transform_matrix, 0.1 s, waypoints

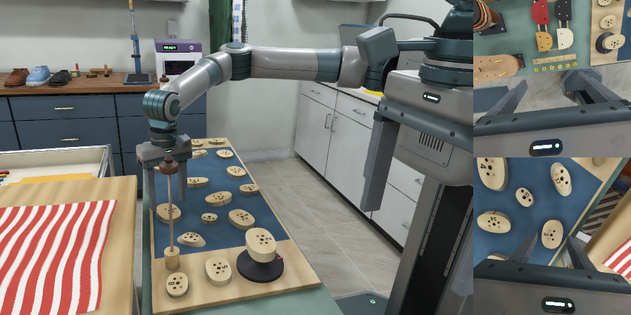R 707 -178 54, 0 0 -100, 94 34 0, 72. L 474 352 298, 0 0 -100, 0 -100 0, 128. Base. Camera 741 579 509, -25 -88 -40, -96 26 3
right matrix: -0.341 0.940 0.003 0.707 0.940 0.341 0.004 -0.178 0.003 0.004 -1.000 0.054; gripper: 0.072
left matrix: 1.000 0.002 -0.002 0.474 0.002 -1.000 0.000 0.352 -0.002 0.000 -1.000 0.298; gripper: 0.128
base: 0.000 0.000 0.000

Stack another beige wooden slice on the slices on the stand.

right matrix: -0.340 0.940 0.003 0.708 0.940 0.340 0.004 -0.178 0.003 0.004 -1.000 0.035
left matrix: 1.000 0.001 -0.001 0.474 0.001 -1.000 0.001 0.353 -0.001 -0.001 -1.000 0.298
